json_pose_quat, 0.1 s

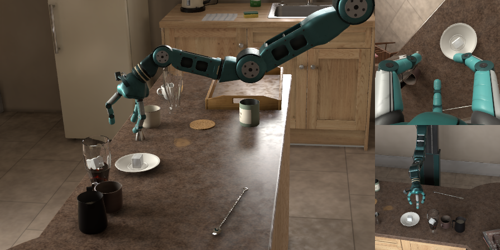R 754 89 192, 25 3 -97, -91 -34 -24, 76, tips 0 -46 152, 40 23 152, -40 23 152. Camera 191 1840 902, 19 -91 -37, -98 -19 -5
{"arm": {"position": [0.754, 0.089, 0.192], "rotation": [0.085, -0.812, 0.570, -0.093], "gripper": 0.076, "thumb": [0.000, -0.046, 0.152], "index": [0.040, 0.023, 0.152], "middle": [-0.040, 0.023, 0.152]}}

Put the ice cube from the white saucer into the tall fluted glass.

{"arm": {"position": [0.763, 0.042, 0.164], "rotation": [0.117, -0.762, 0.628, -0.108], "thumb": [0.000, -0.047, 0.152]}}
